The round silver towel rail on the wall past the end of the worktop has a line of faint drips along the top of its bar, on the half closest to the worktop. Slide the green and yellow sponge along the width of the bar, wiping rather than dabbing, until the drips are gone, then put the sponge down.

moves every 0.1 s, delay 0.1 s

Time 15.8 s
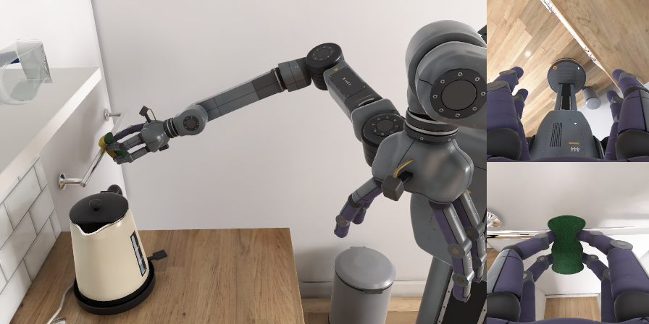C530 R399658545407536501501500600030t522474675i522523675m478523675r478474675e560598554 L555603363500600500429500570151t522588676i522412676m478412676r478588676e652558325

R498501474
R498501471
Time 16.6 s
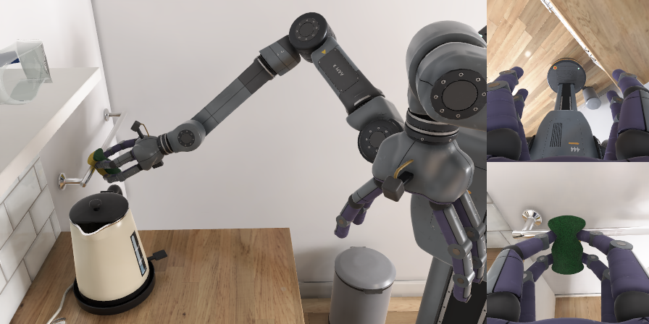C530 R399658518407536501501500600029t522474675i522523675m478523675r478474675e546573538 L555603363500600500429500570151t522588676i522412676m478412676r478588676e652558325

R518520483e499501500
R511525492
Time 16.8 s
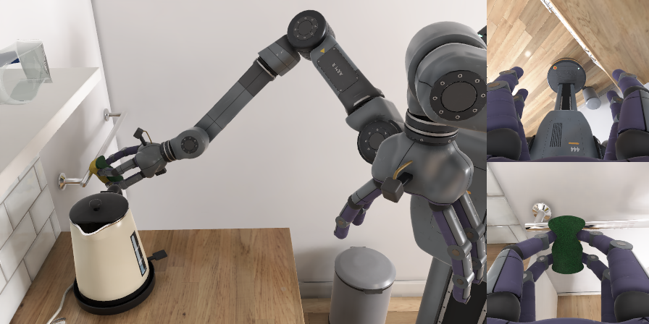C530 R403661513407536501501500600030t522474675i522523675m478523675r478474675e545571536 L555603363500600500429500570151t522588676i522412676m478412676r478588676e652558325

R501521499t500506499i500492498m500492498r500509498
R493507507t500503500i500495499m500496499r500506499
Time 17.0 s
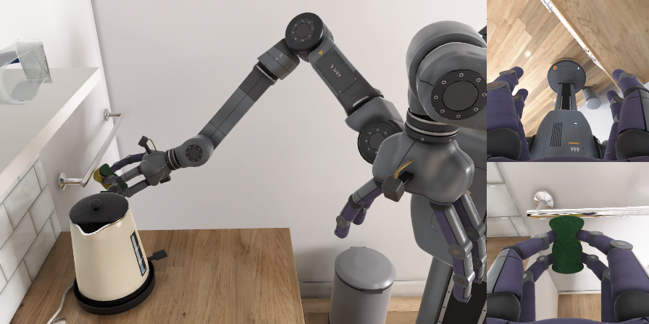C530 R405667511407536501501500600030t522474675i522523675m478523675r478474675e543573536 L555603363500600500429500570151t522588676i522412676m478412676r478588676e652558325

R492496517i500496499m500497499r500505499
R497495527
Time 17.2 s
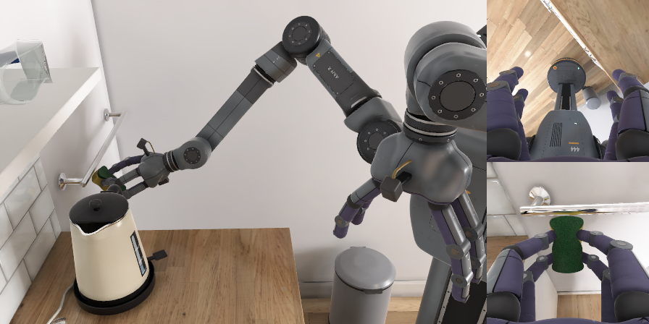C530 R403668514407536501501500600032t522473676i522524676m478525676r478473676e542575537 L554603363500600500429500570151t522588676i522412676m478412676r478588676e652558325

R500497535
R501499538
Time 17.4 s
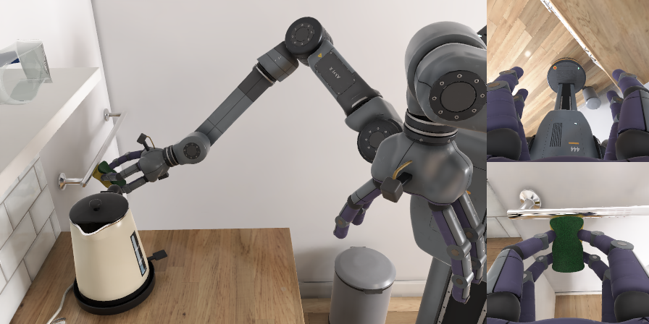C530 R403667521407536501501500600034t522472676i522526676m478527676r478472676e544576539 L555603363500600500429500570151t522588676i522412676m478412676r478588676e652558325

R500500537
R500499536
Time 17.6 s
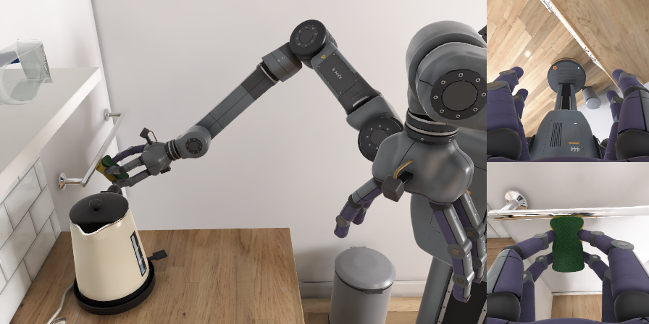C530 R403667529407536501501500600034t522472676i522526676m478528676r478472676e547579542 L555603363500600500429500570151t522588676i522412676m478412676r478588676e652558325

R501499535500500500500
R501499532e514518513
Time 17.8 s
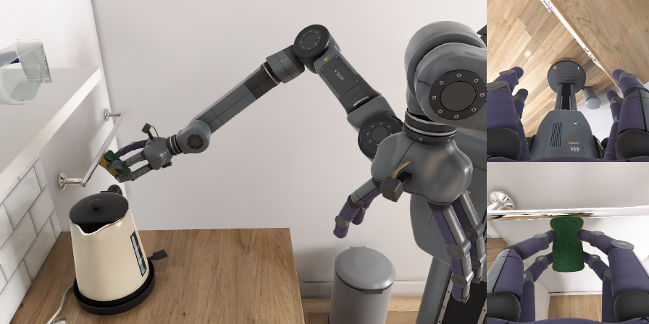C530 R403667537407536501501500600034t522472676i522526676m478528676r478472676e551583546 L555603363500600500429500570151t522588676i522412676m478412676r478588676e652558325

R501500530e508511507
R501501530e501500500
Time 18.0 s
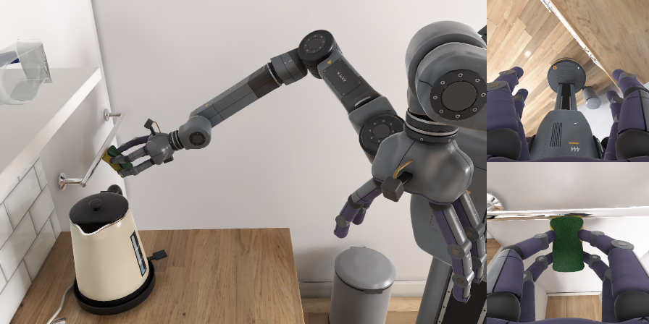C530 R403667544407536500500500600034t522472676i522526676m478528676r478472676e554587549 L555603363500600500429500570151t522588676i522412676m478412676r478588676e652558325

R500500530i500492498m500491498r500508498e492487492
R500499523i500493498m500492498r500507498
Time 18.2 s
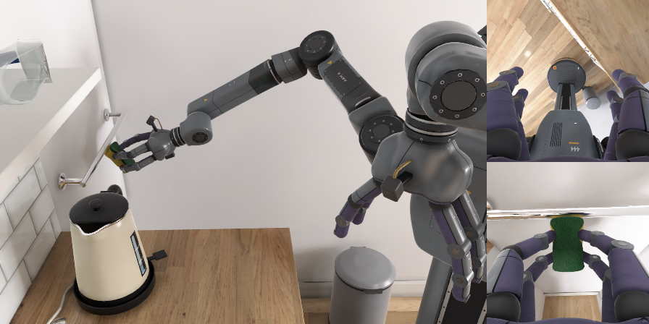C530 R403667551406535501501500600034t522472676i522526676m478528676r478472676e555588549 L555603363500600500429500570151t522588676i522412676m478412676r478588676e652558325

hold
R500500501
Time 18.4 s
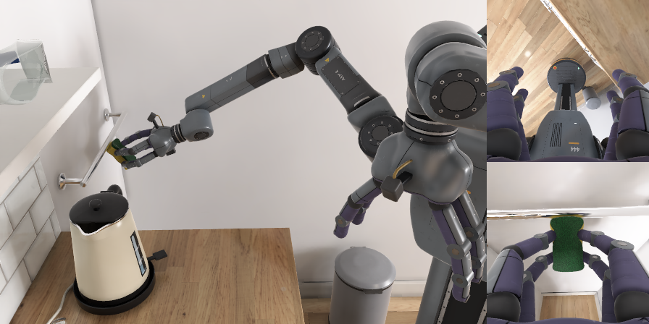C530 R403667555407536500500500600034t522472676i522526676m478528676r478472676e552584547 L555603363500600500429500570151t522588676i522412676m478412676r478588676e652558325

hold
hold
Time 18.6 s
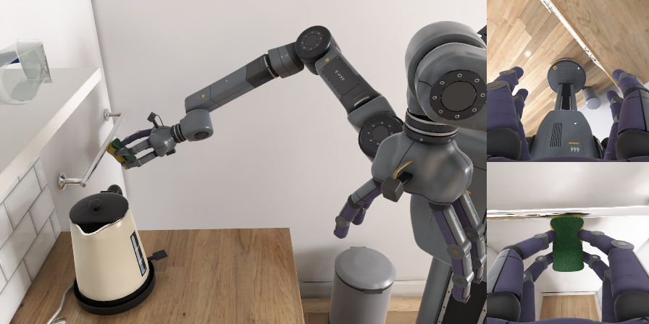C530 R403667555407536501501500600034t522472676i522526676m478528676r478471676e552584547 L555603363500600500429500570151t522588676i522412676m478412676r478588676e652558325

hold
R501499500e503504503
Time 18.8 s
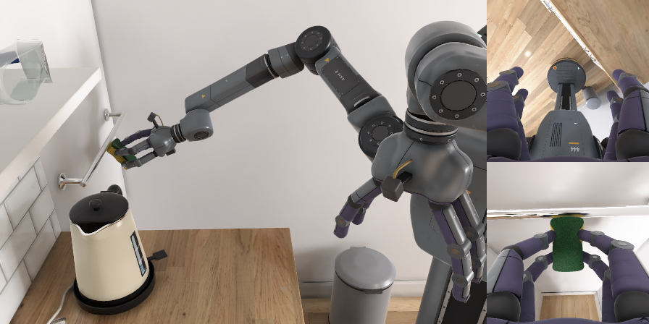C530 R403667555407536501501500600034t522472676i522526676m478528676r478471676e552584547 L555603363500600500429500570151t522588676i522412676m478412676r478588676e652558325

Re506508506
hold
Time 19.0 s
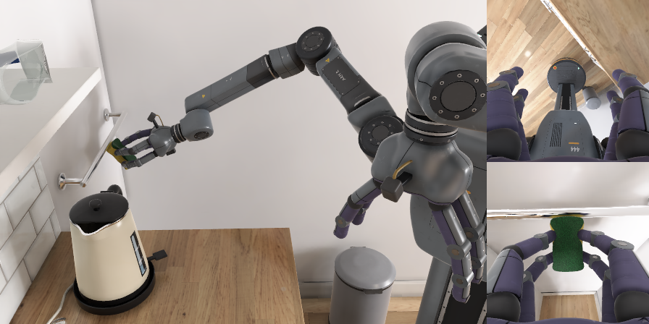C530 R403667555407536501501500600034t522472676i522526676m478528676r478471676e553585547 L555603363500600500429500570151t522588676i522412676m478412676r478588676e652558325

Re504507504
R508499498
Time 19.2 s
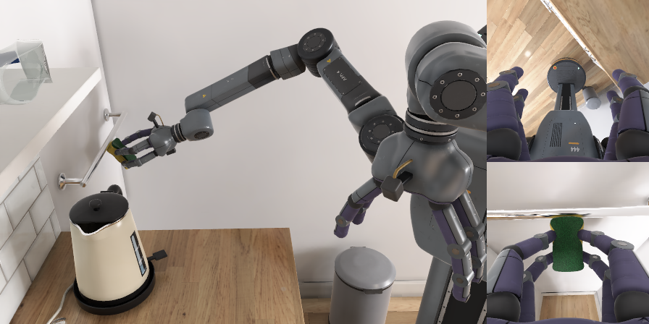C530 R403667556407536501501500600034t522472676i522526676m478528676r478471676e554586548 L555603363500600500429500570151t522588676i522412676m478412676r478588676e652558325

R521497496500501498500e525503509
R533494489498503495500e541507513
